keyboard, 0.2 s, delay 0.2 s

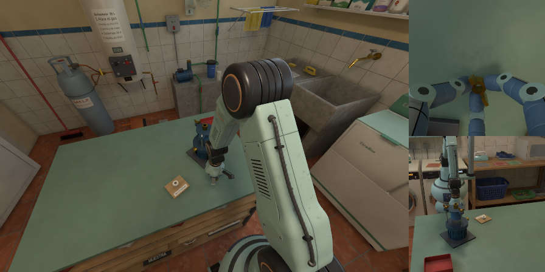R 51 715 392, 1 100 -1, -93 0 -37, 11, tips 0 -13 146, 15 9 146, -8 5 146. Base. Camera 1573, 0 71 70, 100 0 0

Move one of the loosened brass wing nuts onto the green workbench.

> f4 x11 index 2 1 1 middle -2 2 2
